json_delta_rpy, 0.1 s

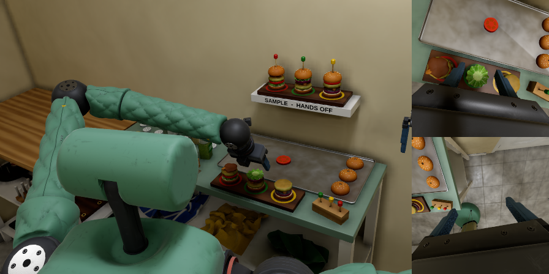R 547 -595 237, 0 0 -100, -26 -97 0, 110. L 668 -134 101, 50 -19 -85, -35 -94 1, 68. Camera -365 -278 817, 83 24 -49, 21 -97 -12

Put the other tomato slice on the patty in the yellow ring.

{"right": {"position": {"x": 0.4, "y": -0.2, "z": -0.4}}, "left": {"position": {"x": 13.3, "y": -6.7, "z": -2.9}, "rotation": {"roll": 0.2, "pitch": 1.8, "yaw": 3.2}}}
